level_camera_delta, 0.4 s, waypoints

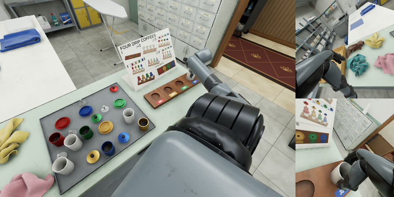R 308 587 722, -1 100 0, 29 1 96, 49, tips 16 11 123, 26 77 125, 6 77 125, -14 43 56. L -586 296 -209, 1 100 0, 89 0 -46, 96, tips 17 13 122, 29 -106 123, 6 -107 125, -18 -107 121. Base. Head -52 50. Camera 659, 0 77 64, 100 0 0

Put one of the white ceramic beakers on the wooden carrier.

R500502499500500500485t500508500i500497500m500497499r500500500 L500500500 B500500500
